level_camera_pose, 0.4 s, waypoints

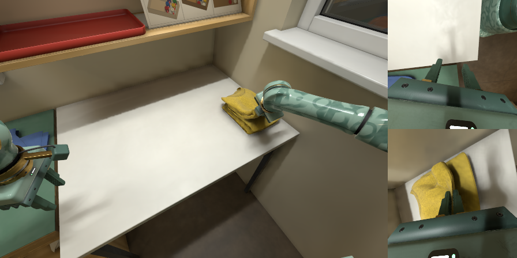R 288 478 513, 20 81 55, 43 43 -79, 6. L -336 405 147, -1 100 -1, 15 -1 -99, 48. Base. Head -9 49. Camera 1317, 0 75 66, 100 0 0
R572620378520581555543543421006 L416601287499600499515499401048 B500500500 E500500

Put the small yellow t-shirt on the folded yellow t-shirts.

R576624372521582554543541420004
